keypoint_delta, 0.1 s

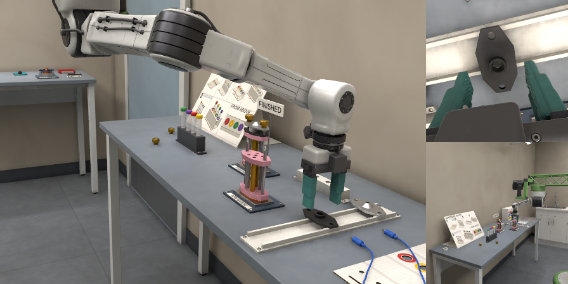R 253 385 917, 0 100 0, -91 0 -42, 63. Base. Camera 1277, 1 27 96, 100 -3 0

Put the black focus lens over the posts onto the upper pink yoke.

R500504500 B500500500
